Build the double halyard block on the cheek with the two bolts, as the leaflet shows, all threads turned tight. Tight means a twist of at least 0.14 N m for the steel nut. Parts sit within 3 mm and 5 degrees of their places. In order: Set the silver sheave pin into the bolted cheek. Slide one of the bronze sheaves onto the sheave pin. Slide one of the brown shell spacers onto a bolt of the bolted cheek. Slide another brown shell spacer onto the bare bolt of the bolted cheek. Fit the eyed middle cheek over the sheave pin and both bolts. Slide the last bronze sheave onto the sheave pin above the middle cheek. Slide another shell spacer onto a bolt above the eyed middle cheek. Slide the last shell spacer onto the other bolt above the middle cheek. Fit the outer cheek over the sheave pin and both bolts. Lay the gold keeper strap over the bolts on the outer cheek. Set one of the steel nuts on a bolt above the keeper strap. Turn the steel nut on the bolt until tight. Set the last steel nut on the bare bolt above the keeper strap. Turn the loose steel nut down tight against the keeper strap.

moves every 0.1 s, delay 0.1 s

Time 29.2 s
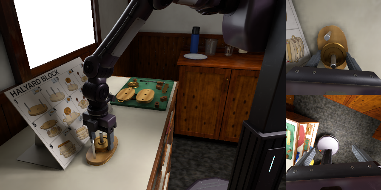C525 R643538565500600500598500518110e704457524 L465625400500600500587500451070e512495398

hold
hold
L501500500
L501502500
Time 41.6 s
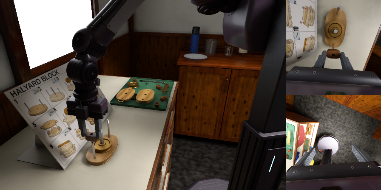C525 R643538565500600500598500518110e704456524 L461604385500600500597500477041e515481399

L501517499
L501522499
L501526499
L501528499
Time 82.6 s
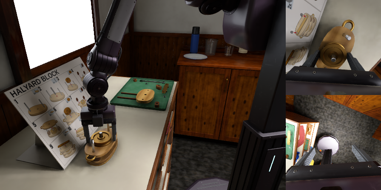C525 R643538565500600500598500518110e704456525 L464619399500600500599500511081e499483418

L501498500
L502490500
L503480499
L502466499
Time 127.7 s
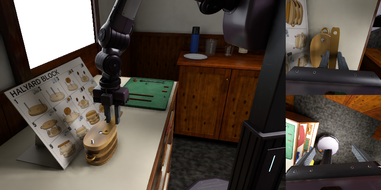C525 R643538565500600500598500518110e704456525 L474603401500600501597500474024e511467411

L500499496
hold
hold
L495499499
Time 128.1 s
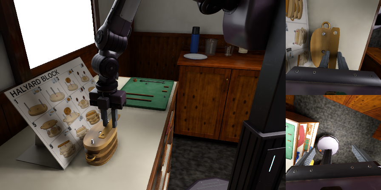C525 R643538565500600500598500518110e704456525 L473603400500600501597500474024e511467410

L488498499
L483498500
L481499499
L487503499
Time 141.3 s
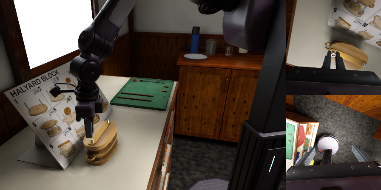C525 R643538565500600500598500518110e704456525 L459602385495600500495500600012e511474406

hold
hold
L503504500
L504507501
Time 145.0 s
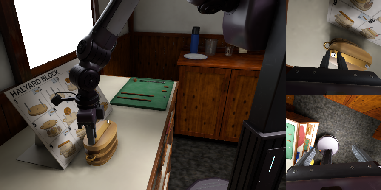C525 R643538565500600500598500518110e704456525 L461608385500600500495500600021e508479407

L502499499500500500479
hold
L501499499
hold
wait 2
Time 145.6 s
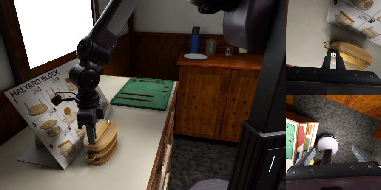C525 R643538565500600500598500518110e704456525 L461608385500600500495500600012e508479407

hold
hold
L501499499500523500500
L501499499500546500500
L501499499500554500500
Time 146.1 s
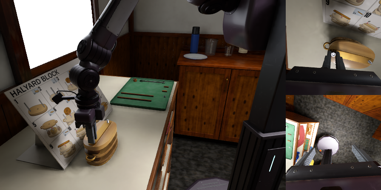C525 R643538565500600500598500518110e704456525 L461608385500600500529500596012e506478410

L501500499500555500500
L501500499500554500500e486503520
L501500499500554501500
L501500499500555501500
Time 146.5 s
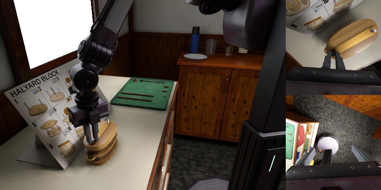C525 R643538565500600500598500518110e704456525 L461608385500600500590500543012e500479418

L501500500500555500500
L501500500500554500500
L501500500500554500500
L501500500500554500500
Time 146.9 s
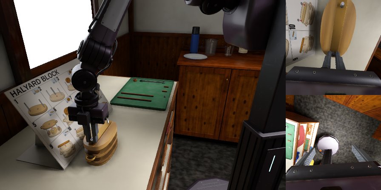C525 R643538565500600500598500518110e704456525 L461608385500600500592500461012e496482426

L502500500500554500500
L502500500501555500500
L502500500501555500500
L502500500500554500500
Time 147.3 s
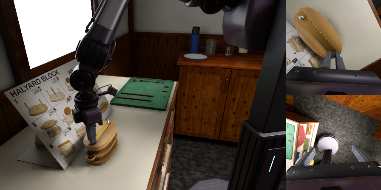C525 R643538565500600500598500518110e705456525 L460608385500600500543500410012e493486430

L502500500500554500500
L502500500500554500500
L502500499500555500500
L502500499501555500500
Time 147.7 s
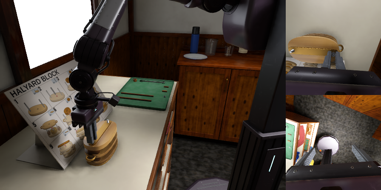C525 R643538565500600500598500518110e705456525 L460608385500600500452500412012e491490435

L502500499500555500500
L502500499500554501500e497510509
L502500499501554500500
L502500499500555500500
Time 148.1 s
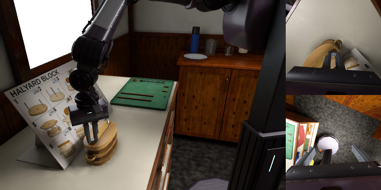C525 R643538565500600500598500518110e705456524 L461608385500600501403500476012e490495438

L502500499500553500510
L502500498500543500509
L502500498500530500500
L502500498500516500500
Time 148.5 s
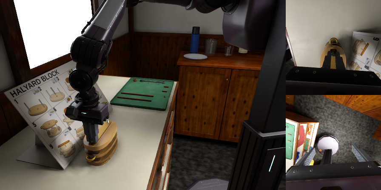C525 R643538565500600500598500518110e705456524 L461608385501600500408500540022e490496438

hold
L500499499500501501500
hold
hold
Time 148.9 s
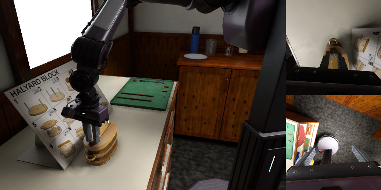C525 R643538565500600500598500518110e705456525 L461608385500600500411500545021e490496438

hold
hold
L501499499500476500500
L501499500500453500500
L501499500500446500500
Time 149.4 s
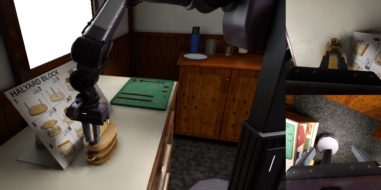C525 R643538565500600500598500518110e705456525 L461608385500600500402500521021e490495438

L501499500500446500500
L501499499500445499500
L501499499500445500500
L501500499500445500500
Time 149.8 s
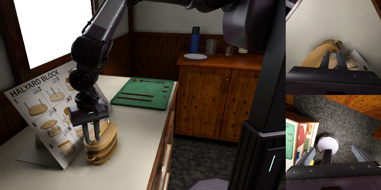C525 R643538565500600500598500518110e705456525 L461608385500600500425500434021e490494438

L501499499500445500500
L501500500500445500500
L501499499500445500500e500501500
L501499499500446500500
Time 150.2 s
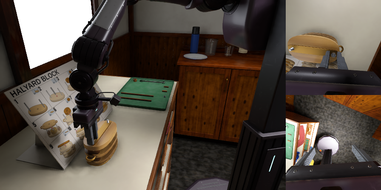C525 R643538565500600500598500518110e705456524 L461608385500600500499500400021e490494438

L501499499500446500500e499503502
L501499500500445500500
L501500498500445500500
L501500500500445500500
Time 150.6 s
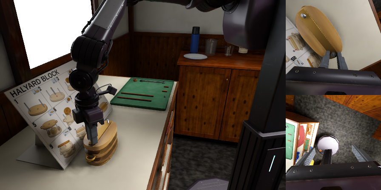C525 R643538565500600500598500518110e705455525 L461608385500600501574500432021e490494438

L501499499500445500500
L501499499500445500500
L501499499500445499500e500503500
L501499499500445499500
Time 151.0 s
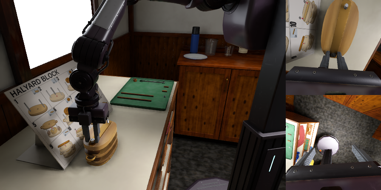C525 R643538565500600500598500518110e705456525 L461608385500600500600500510021e490494438

L501500499500445500500
L501499500500445500500
L501499499500447500500
L501499499500457500500
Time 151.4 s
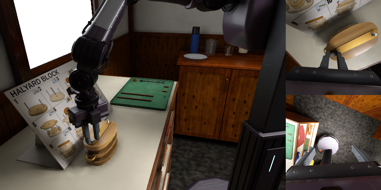C525 R643538565500600500598500518110e705456525 L461608385500600500560500580021e490493437

L501499499500467500500
L501499499500471500500
L501499500500474500479e502494495
L501499500500479500500e505485488
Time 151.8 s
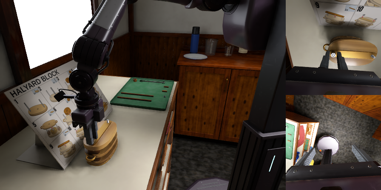C525 R643538565500600500598500518110e705456525 L460608385500600500518500598021e491491436

L501499499500483500500e508481482
L501499498500484500500e509483480
L502500499500488500500e508487485
L502500500
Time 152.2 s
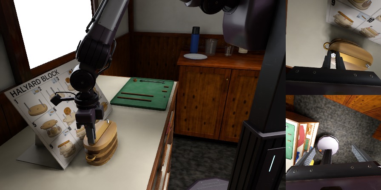C525 R643538565500600500598500518110e705456525 L460608385500600500496500600012e494485430

hold
hold
hold
hold
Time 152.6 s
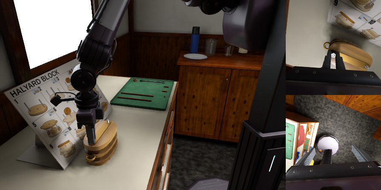C525 R642538565500600500598500518110e704456525 L460608385500600500494500600012e495484428

L502500500501523500500e500501500
L502500500500546500500
L502500500500555500500e492514514
L502500500500556500500
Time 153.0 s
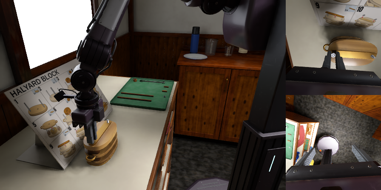C525 R643538565500600500598500518110e705456525 L460608385500600501547500588012e493486431

L502500499500556500500
L502500499500555500500
L502500499500555500500
L501500499500555500500
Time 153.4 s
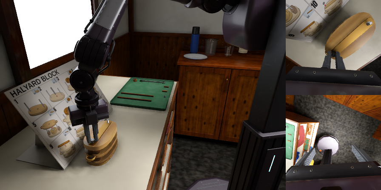C525 R643538565500600500598500518110e705456525 L461608385500600500594500534012e492489434

L501500499500554500500
L501500499500555500500e497509508
L501500499500555501500
L501500499500555501500
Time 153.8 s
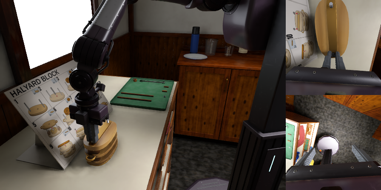C525 R643538565500600500598500518110e705456525 L461608385500600500583500444012e490493437

L500500499500555500500
L500500499500554500500
L500500499500554501500
L500500499501555501500
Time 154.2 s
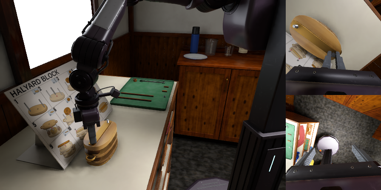C525 R643538565500600500598500518110e705456525 L461608385500600500514500401012e490495438

L500500499501555501500
L500500500500555501500
L500500500500555501500
L500500500501555500500
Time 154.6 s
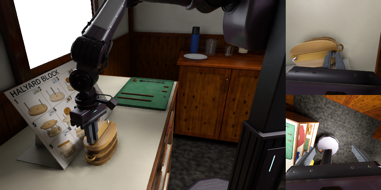C525 R643538565500600500598500518110e704456525 L461608385500600500436500424012e490495439

L500500500501555500500
L500500500501554501500
L501500500501555501500
L501500501500553500510
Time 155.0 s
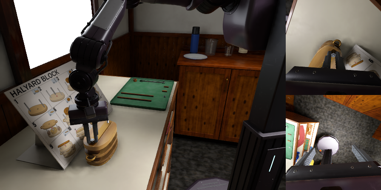C525 R643538565500600500598500518110e704456525 L461608385500600500400500497012e490497439

L501500501500543500509
L501500501501531500500
L502500499501517500500
L502499498
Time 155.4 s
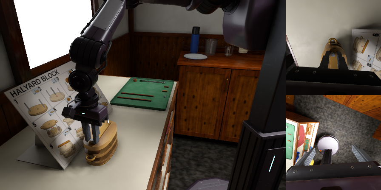C525 R643538565500600500598500518110e704456525 L460608385500600501410500543022e490497439

hold
hold
hold
hold
L501499500500477500500
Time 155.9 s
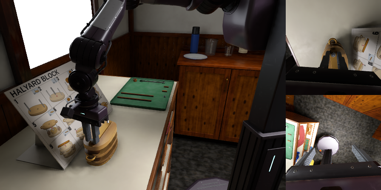C525 R643538565500600500598500518110e705456525 L461608385500600501411500545021e490497439

L501499500500453500500
L501499499499445500500
L501500499500445500500
L501499499500445500500
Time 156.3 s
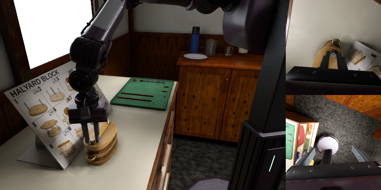C525 R643538565500600500598500518110e705456525 L461608385500600500402500480021e490496439

L501499499500446500500
L501499500500445500500
L502500500500445500500
L501499499500445500500
